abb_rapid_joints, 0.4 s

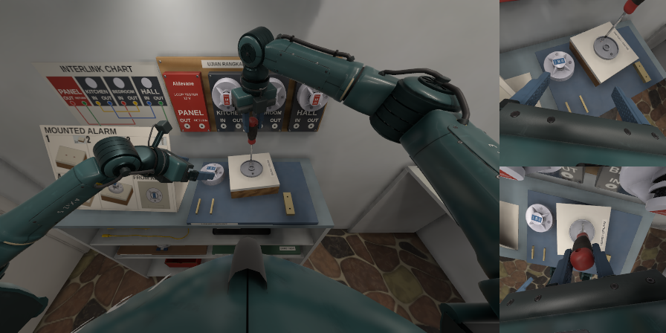R joints 95 9 -82 67 84 -94 -147, 564 -14 1074, 16 2 -99, 41 -91 5, 32. L joints 34 53 -36 129 -127 69 21, 463 155 994, 56 -42 -71, -59 -81 2, 105. Torso joints 420. Base. Head -1 45. Camera 111 -1 1350, 71 -1 -71, -1 -100 0
T_ROB_R: MoveAbsJ [95.0,9.2,-81.6,66.9,83.6,-94.2,-147.2], vmax, fine, tool0;
T_ROB_R: g_MoveTo 32.5;
T_ROB_L: MoveAbsJ [33.8,52.5,-36.0,128.5,-127.0,68.7,20.6], vmax, fine, tool0;
T_ROB_L: g_MoveTo 104.9;
Set_torso [420.1];
Set_base [0.0,0.0,0.0];
Set_head [-0.5,45.0];

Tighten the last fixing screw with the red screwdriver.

T_ROB_R: MoveAbsJ [93.5,8.6,-81.6,65.9,82.0,-93.4,-136.2], vmax, fine, tool0;
T_ROB_R: g_MoveTo 0.0;
T_ROB_L: MoveAbsJ [33.8,52.4,-36.1,128.3,-127.0,68.7,20.4], vmax, fine, tool0;
Set_base [-0.1,-0.1,0.0];
